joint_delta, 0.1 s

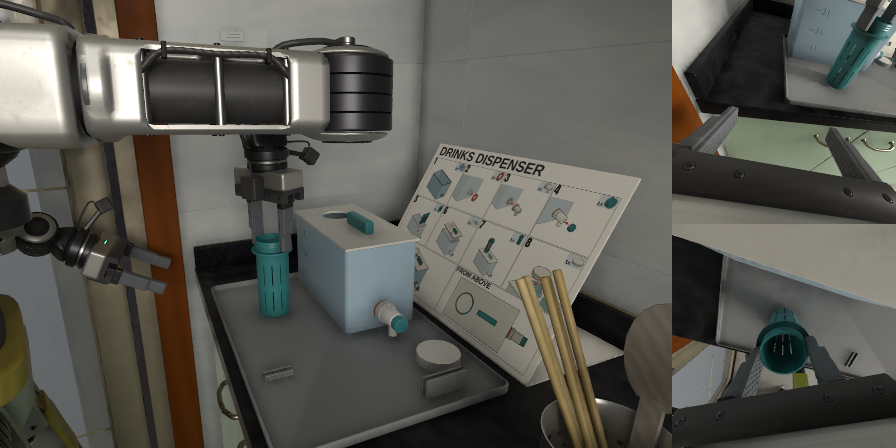R joints 88 21 -95 102 -93 85 66, 398 -30 965, 0 0 -100, 27 -96 0, 53. L joints -58 3 -2 140 38 -25 -44, 263 151 880, 83 -32 -45, -36 -93 0, 110. Torso joints 455. Base. Camera 59 -656 1205, 58 76 -29, 80 -60 -1

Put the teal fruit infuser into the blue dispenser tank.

R515501513503517515500490 B500500500
